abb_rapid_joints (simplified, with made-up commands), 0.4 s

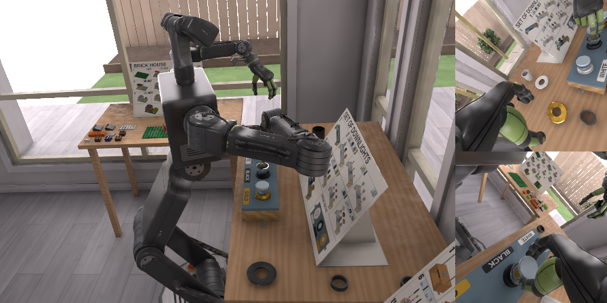R joints 84 39 -97 135 77 -50 3, 260 -7 973, 0 -1 -100, -8 100 -1, 41, tips 15 17 124, 24 73 125, 6 74 126, -10 43 56, -22 42 51. L joints 102 92 -95 117 109 -63 -28, 379 344 1059, 0 0 -100, -64 77 0, 66, tips 15 -6 124, 23 -87 125, 7 -87 125, -10 -40 65, -22 -39 59. Torso joints 464. Base. Camera -53 -1200 1752, 13 84 -52, 98 -21 -8
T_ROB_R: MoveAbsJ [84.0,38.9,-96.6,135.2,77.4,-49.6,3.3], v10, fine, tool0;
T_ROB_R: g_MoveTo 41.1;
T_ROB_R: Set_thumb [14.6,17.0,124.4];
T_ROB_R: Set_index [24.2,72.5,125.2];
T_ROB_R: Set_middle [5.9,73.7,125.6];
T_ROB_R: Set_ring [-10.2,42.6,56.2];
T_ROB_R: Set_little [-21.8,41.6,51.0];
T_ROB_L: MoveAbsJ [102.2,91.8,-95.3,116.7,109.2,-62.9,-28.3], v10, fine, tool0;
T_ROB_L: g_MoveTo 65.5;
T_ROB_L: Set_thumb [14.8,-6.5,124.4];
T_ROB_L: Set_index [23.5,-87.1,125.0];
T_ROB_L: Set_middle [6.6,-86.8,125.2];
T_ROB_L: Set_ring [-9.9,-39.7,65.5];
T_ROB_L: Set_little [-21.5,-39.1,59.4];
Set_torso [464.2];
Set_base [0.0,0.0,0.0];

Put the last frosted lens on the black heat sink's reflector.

T_ROB_R: MoveAbsJ [83.8,39.3,-96.6,135.2,77.5,-49.2,2.7], v10, fine, tool0;
T_ROB_R: g_MoveTo 25.8;
T_ROB_R: Set_thumb [14.9,26.7,123.2];
T_ROB_R: Set_index [23.7,67.9,124.3];
T_ROB_R: Set_middle [5.7,68.2,124.3];
T_ROB_R: Set_ring [-10.4,42.9,56.1];
T_ROB_R: Set_little [-21.4,41.6,50.9];
T_ROB_L: MoveAbsJ [102.2,91.6,-95.3,116.7,109.2,-62.9,-28.2], v10, fine, tool0;
T_ROB_L: g_MoveTo 66.1;
T_ROB_L: Set_thumb [14.9,-6.2,124.4];
T_ROB_L: Set_index [23.4,-87.3,124.9];
T_ROB_L: Set_middle [6.5,-87.5,125.2];
T_ROB_L: Set_ring [-9.9,-39.9,65.4];
T_ROB_L: Set_little [-21.4,-38.9,59.2];
Set_base [-0.2,0.2,0.0];
